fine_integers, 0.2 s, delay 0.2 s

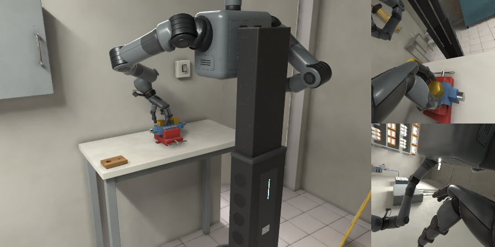R 277 -130 1229, 83 54 -12, -34 66 67, 96, tips 17 -13 122, 29 106 123, 6 107 125, -18 107 121. L 462 84 966, -1 0 -100, 85 53 -1, 44, tips 16 -16 124, 26 -77 125, 6 -77 125, -13 -40 67. Base. Camera -834 924 1420, 76 -59 -29, -62 -79 -1
27677,-12965,122919,1420,17889,9700,9600,1685,-1272,12193,2906,10597,12349,560,10701,12461,-1797,10680,12108,46155,8382,96572,-15138,-27432,76,4421,1640,-1623,12384,2627,-7696,12474,560,-7693,12490,-1311,-4023,6654,0,0,0

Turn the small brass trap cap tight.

27653,-12959,122925,1423,17886,9694,9600,1682,-1266,12195,2905,10593,12351,560,10697,12462,-1797,10676,12109,46058,8401,96580,-11869,-29086,154,4378,1654,-1582,12391,2638,-7654,12472,560,-7685,12494,-1317,-4023,6665,5,12,0
